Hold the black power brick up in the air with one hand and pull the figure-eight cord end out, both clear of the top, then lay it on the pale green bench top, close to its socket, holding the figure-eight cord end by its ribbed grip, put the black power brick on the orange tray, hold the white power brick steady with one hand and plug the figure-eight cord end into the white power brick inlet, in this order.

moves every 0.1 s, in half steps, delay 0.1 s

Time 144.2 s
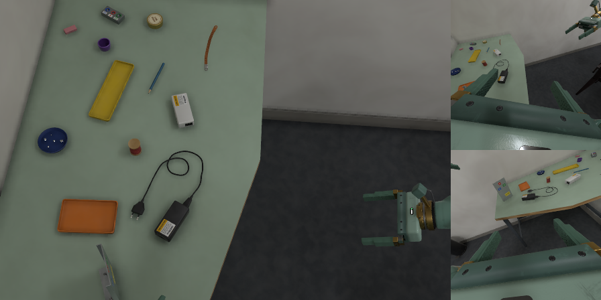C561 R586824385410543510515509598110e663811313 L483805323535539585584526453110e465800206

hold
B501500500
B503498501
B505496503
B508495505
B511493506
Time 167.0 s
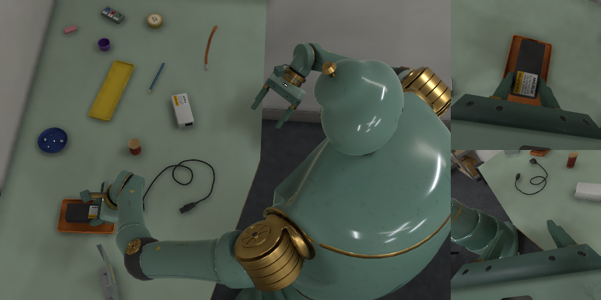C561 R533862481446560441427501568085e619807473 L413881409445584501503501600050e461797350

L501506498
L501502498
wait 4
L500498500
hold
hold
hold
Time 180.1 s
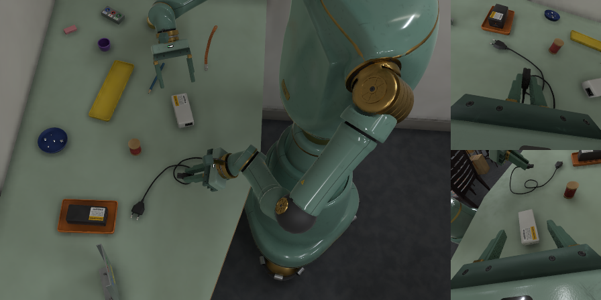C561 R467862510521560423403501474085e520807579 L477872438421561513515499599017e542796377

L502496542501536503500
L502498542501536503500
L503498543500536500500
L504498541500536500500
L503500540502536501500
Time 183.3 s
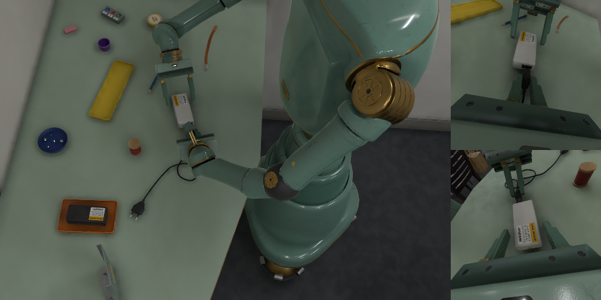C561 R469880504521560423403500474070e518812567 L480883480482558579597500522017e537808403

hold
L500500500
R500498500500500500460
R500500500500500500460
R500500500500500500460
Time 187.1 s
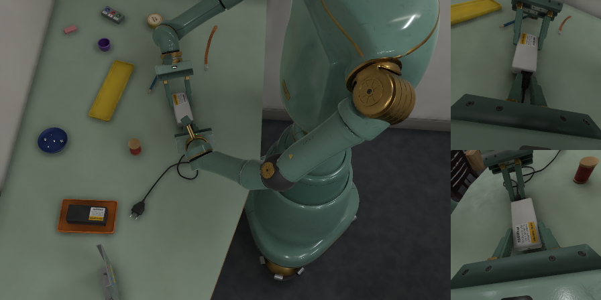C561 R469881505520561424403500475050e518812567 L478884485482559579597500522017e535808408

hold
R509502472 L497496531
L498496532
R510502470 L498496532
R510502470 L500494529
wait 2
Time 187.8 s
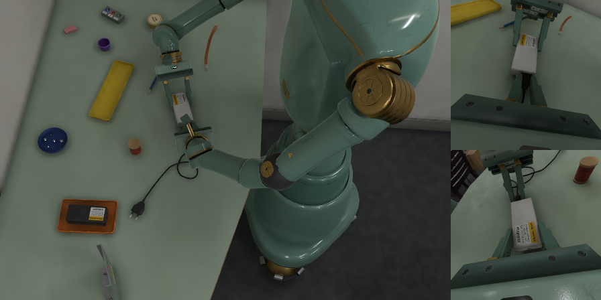C561 R468881504520562424403500475050e518812567 L478883486482559578597500523017e535808409

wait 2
L500494526
R510502473 L501496524
R508502477 L501496520
R506502483 L503496514
R506502487 L505498508
R504502493 L505498503
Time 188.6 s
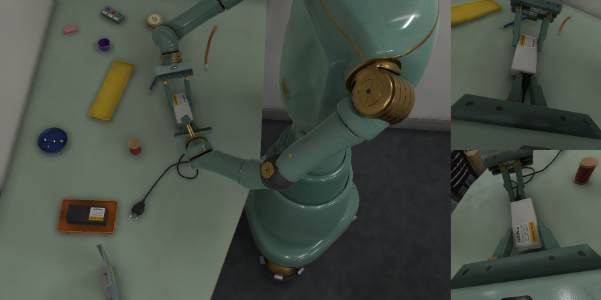C561 R469881504520560423403500474050e517812567 L478883486481558579597500522017e536808408

R505500496 L503498502
R501500498 L502498501
hold
L502500501
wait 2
R502500501
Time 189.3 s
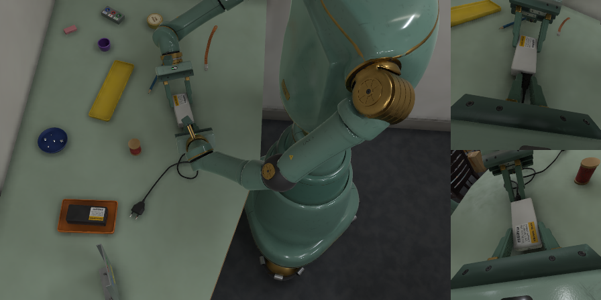C561 R469881504520560423403500474050e517812566 L478883485482558580597500522017e536808408

L503500499
L502500497
R501500503
R500500504 L503500495
hold
L502500494
hold
hold
R500500500500500500500 L500500500500500500500
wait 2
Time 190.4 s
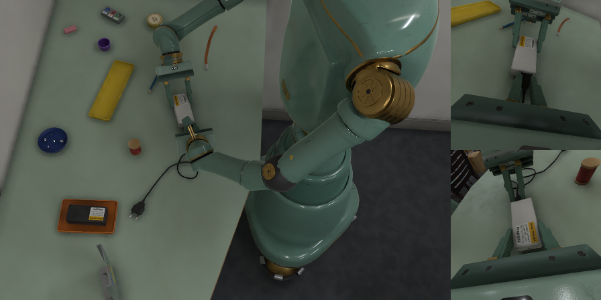C561 R469881504521560423403500474050e517812567 L478883485482557580597500522017e536809408

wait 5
R500500500500500500522 L500500500500500500528
hold
hold
hold
R502496501 L501496498
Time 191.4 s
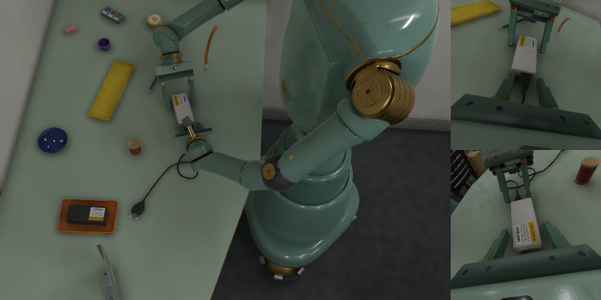C561 R469881504521560423403500474072e517812566 L478883485482557580597500522045e536809408

R500492504 L502492497
R497484508 L503484492
R496470509 L502468489
R497454512 L503452485
R496438521 L507438478
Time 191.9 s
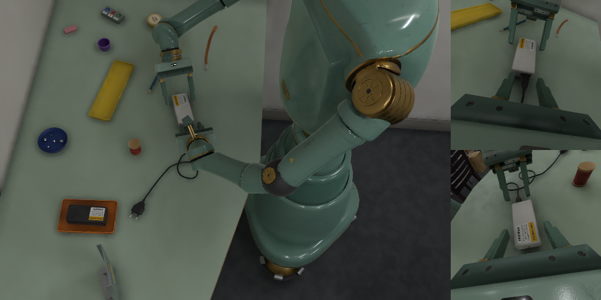C561 R468878505521560423403500474072e518811570 L478880484481557580597500522045e536807403

R494428527 L509428472
R493428529 L510428470
R493438526 L507436474
R494454520 L505454482
R497472512 L505472489
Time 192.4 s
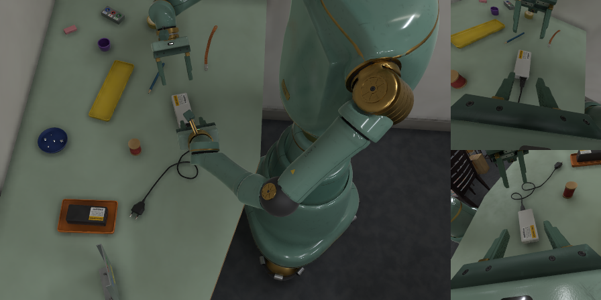C561 R467860512520560423403500474072e519805582 L480862477481557580597501523045e534795386

R500488504 L503486495500502500500
hold
hold
hold
R502498501
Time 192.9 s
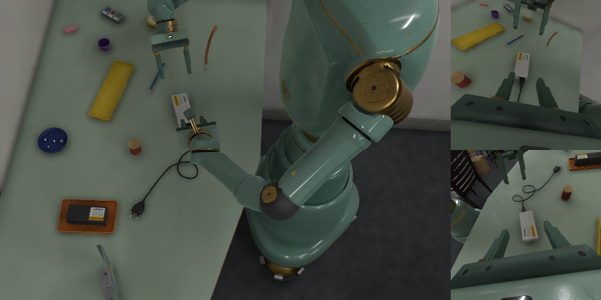C561 R466856514521560423403500474072e519803584 L481858475482558580598500522045e533793383

hold
hold
hold
hold
hold
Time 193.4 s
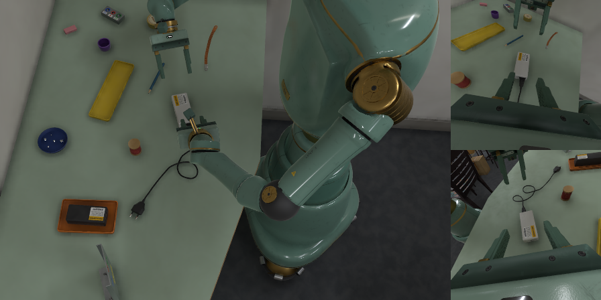C561 R466856514521560423403500474072e519803584 L481858475482557580598500522045e533793383

done
